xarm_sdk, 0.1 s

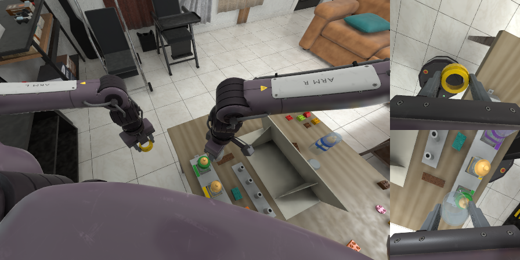R 359 -3 210, 0 0 -100, -92 38 0, 53. L 342 292 162, 0 -1 -100, 83 -56 0, 54. Base. Head 14 57. Camera 123 20 717, 52 13 -84, 25 -97 0
right.set_servo_cartesian([358.6, -3.2, 209.7, -179.8, 0.0, -112.6])
right.set_gripper_position(406)
left.set_servo_cartesian([341.7, 291.7, 162.4, 179.8, 0.5, 55.9])
left.set_gripper_position(421)
base.move(0.0, 0.0, 0.0)
head.move(14.3, 57.4)

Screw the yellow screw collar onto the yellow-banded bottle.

right.set_servo_cartesian([349.5, 31.8, 199.8, -179.9, 0.2, -112.6])
right.set_gripper_position(388)
left.set_servo_cartesian([353.6, 321.5, 165.1, 179.9, 0.0, 74.8])
left.set_gripper_position(375)
base.move(-0.3, 0.0, 0.0)
